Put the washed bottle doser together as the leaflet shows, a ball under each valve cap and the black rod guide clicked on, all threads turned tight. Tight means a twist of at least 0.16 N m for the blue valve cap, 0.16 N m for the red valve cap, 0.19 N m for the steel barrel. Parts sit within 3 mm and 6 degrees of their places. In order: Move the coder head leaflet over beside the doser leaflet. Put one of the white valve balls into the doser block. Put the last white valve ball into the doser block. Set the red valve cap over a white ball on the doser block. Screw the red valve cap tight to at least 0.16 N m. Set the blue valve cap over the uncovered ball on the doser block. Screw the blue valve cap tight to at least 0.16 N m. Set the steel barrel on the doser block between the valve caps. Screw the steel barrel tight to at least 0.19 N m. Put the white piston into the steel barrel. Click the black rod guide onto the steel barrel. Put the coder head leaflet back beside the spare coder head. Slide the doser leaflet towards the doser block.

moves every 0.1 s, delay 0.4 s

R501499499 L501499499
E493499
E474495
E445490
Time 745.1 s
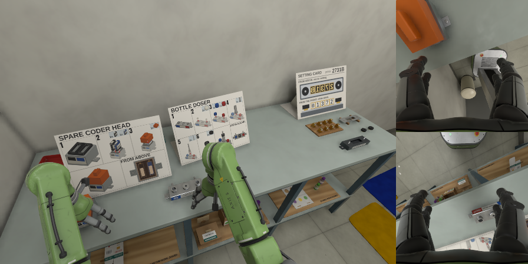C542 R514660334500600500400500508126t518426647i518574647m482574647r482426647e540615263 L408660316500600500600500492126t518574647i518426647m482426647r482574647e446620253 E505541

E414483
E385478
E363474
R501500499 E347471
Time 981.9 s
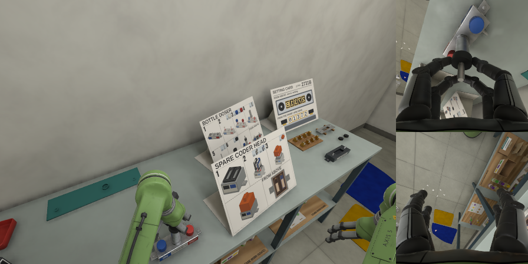C537 R622659311500600500422500563126t518426647i518574647m482574647r482426647e570615258 L481653332512597523410500544033t518523647i518475647m482495641r482506641e454630253 E504536

L502501499
L502501500
L502501501t500476491i500533485m500511494r500489494
L501500502
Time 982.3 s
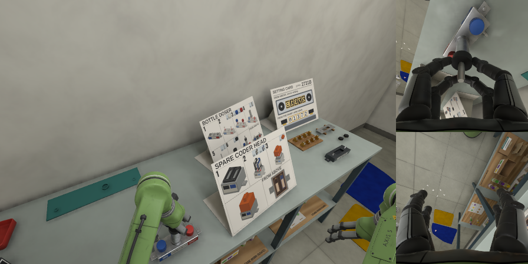C537 R622659311500600500422500563126t518426647i518574647m482574647r482426647e570615257 L481654331512597523410500544033t518524647i518476647m482495641r482506641e454630251 E504536

L499500502i500534484m500513493r500488493
L499501501
L499501499
L500501499
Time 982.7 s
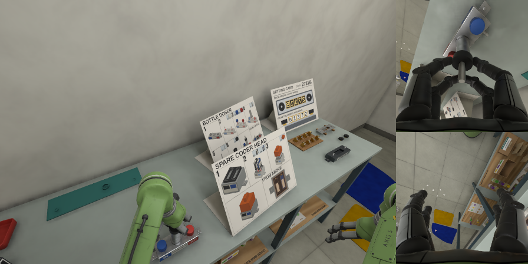C537 R622659311500600500422500563126t518426647i518574647m482574647r482426647e571615258 L482654332512597523410500544033t519525647i518476646m482495641r482506641e454630253 E504536

hold
hold
hold
L500502500
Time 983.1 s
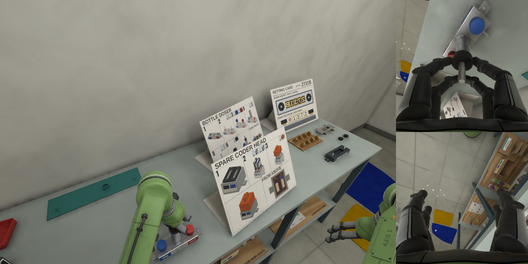C537 R622659311500600500422500563126t518426647i518574647m482574647r482426647e570615258 L481654332512597523410500544033t519525647i518476646m482495641r482505641e454630253 E504536

L500504500
L500505500
L500507500t500474490i500534485r500487493
L500508500
L500508500
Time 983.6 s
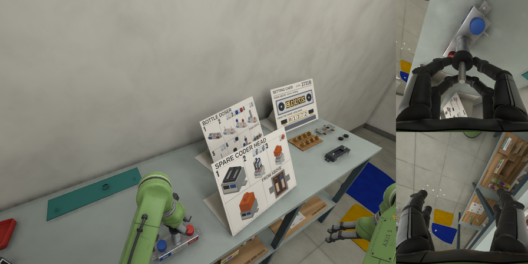C537 R622659311500600500422500563126t518426647i518574647m482574647r482426647e570615258 L482655332512597523410500544033t519525647i518476646m482495641r482505641e454631252 E504536

hold
hold
L500503500
L500499500
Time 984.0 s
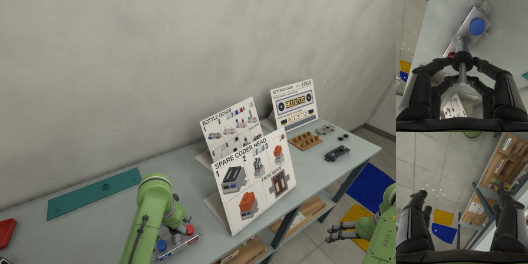C537 R622659311500600500422500563126t518426647i518574647m482574647r482426647e570615258 L482656332512597523410500544032t519525647i518477646m482495641r482505641e454631253 E504536

L500497501
L500494500
L500494500
Lt499475490i501533486r500488494
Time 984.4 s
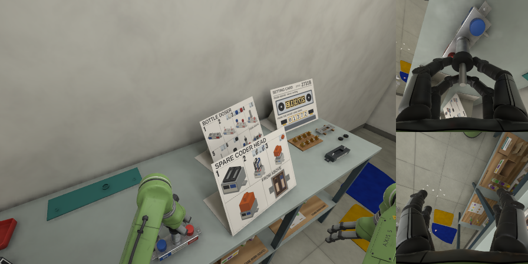C537 R622659311500600500422500563126t518426647i518574647m482574647r482426647e570615258 L481656332512597523410500544032t519525647i518477646m482495641r482505641e454631252 E504536

hold
Li501533486m500512494
L500499499500500500500
hold
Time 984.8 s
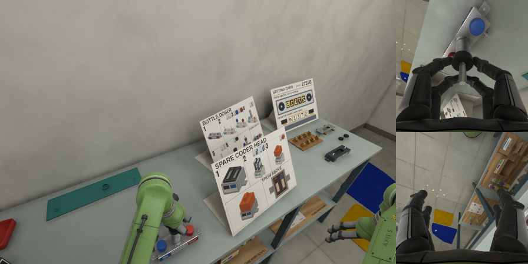C537 R622659311500600500422500563126t518426647i518574647m482574647r482426647e571615257 L481655331512597523410501545033t519525647i518476646m482495641r482505641e454630252 E504536

hold
hold
L500499499
hold
hold
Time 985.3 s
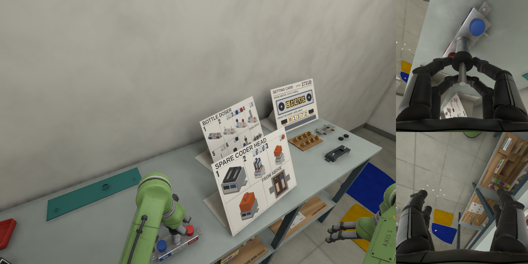C537 R622659311500600500422500563126t518426647i518574647m482574647r482426647e570615257 L481655331512597523410501545033t518525647i518476646m482495641r482506641e454631252 E504536

Lm500511494r500489494
Lt500476491i500531487m500510494r500490494
L500498500t500488497i500516496m500504498r500496498
L500496500t500501500i500500501m500498500r500502500
L500495500i500499500m500497500r500503500
Lt500501499i500499499m500497500r500503500
Lt500501499i500499499m500497500r500503500
Lt500502500i500497500m500497501r500503501
Lt500508500i500492500m500483504r500517504
Lt500509500i500491500m500479505r500521505
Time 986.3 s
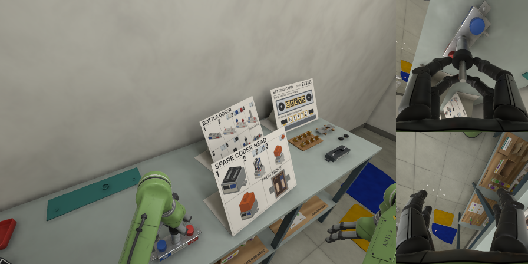C537 R622659311500600500422500563126t518426647i518574647m482574647r482426647e570615257 L482654331512597523410501544037t519527647i518474647m482492641r482508641e454630252 E504536

Lt500505500i500495500m500481504r500519504
Lt500499500m500489502
Lt500498500
Lr500502500
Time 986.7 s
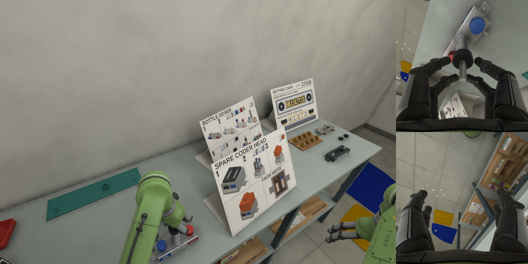C537 R622659311500600500422500563126t518426647i518574647m482574647r482426647e570615257 L481654331512597523410501544048t519533647i518469647m482482644r482518644e454630252 E504536

hold
Lm500499500r500501500
Lr500501500
hold
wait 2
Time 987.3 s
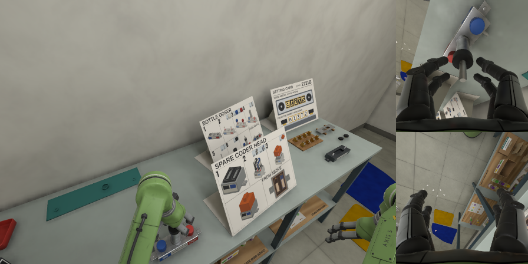C537 R622659311500600500422500563126t518426647i518574647m482574647r482426647e570615257 L481654331512597523410501544052t519534647i518466647m482466647r482534647e454630252 E504536

hold
L499500500
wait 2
L499499499
R499497499 L499497499
R499490499e500491500 L499491499e500492500
R499482499e500483500 L499483499e500484500
R499476499e501478501 L499476499e500478500
R499474499e501477501 L499473499e500476501
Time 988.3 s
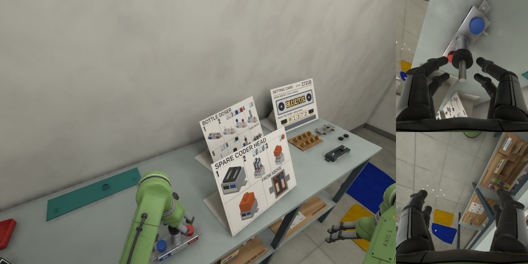C537 R622659311500600500422500563126t518426647i518574647m482574647r482426647e570615257 L481654332512597523410501545052t519534647i518466647m482466647r482534647e454630252 E504536

R499475499e501477501 L499475499e500477500
R499477499e500477500 L499478499e500479500
R499478499e500478500 L499479499e500479500
R499479499e500479500 L499479499e500479499
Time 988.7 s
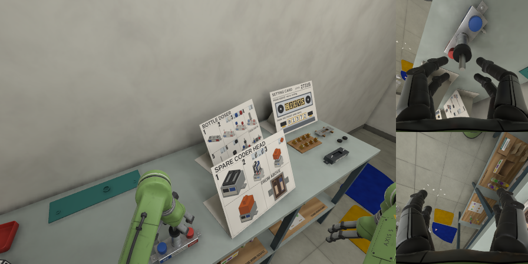C537 R622658311500600500422500563126t518426647i518574647m482574647r482426647e570613257 L481653332512597523410500544052t519534647i518466647m482466647r482534647e454628253 E504536

R499483499e500482500 L499483499e500482499
R499490499e500489500 L499490499e500489499
hold
hold
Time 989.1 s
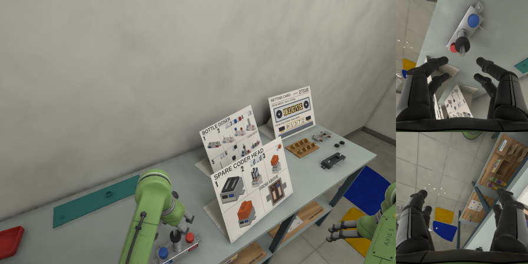C537 R622657311500600500422500563126t518426647i518574647m482574647r482426647e570614257 L481653332512597523410501544052t519534647i518466647m482466647r482534647e454629253 E504536

hold
hold
L500498500500498499500t500499500i500501500m500501500r500499500
L503492509495490497500t500493500i500506500m500506500r500494500
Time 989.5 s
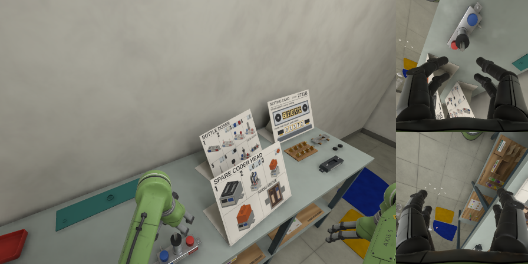C537 R622658311500600500422500563126t518426647i518574647m482574647r482426647e570614257 L481654332512597523410501545052t519534647i518466647m482466647r482534647e454629252 E504536

L507485518490481494500t500489500i500511500m500510500r500489500
L511479526486472492500t500492498i500511498m500511498r500489498
L514476531483467490500t500498500i500501500m500501500r500499500e510463549
L515474533482466490500t500499500i500501500m500501500r500499500
